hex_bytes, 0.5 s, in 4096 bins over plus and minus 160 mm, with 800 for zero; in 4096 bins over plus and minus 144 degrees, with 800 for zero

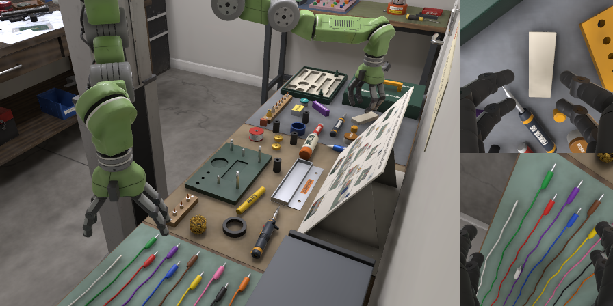R -199 558 577, 0 100 0, 100 0 3, 126, tips 18 -74 147, 18 74 147, -18 74 147, -18 -74 147. L 468 630 1244, 0 100 0, 51 0 -86, 49, tips 18 33 147, 18 -32 146, -18 -32 146, -18 32 146. Base. Camera 1551, 0 56 83, 100 -1 0

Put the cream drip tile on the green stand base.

80080080080080080000080080080080080080080080080080080080080082C8978008008009B3800800800800800800800800800800800800800800800
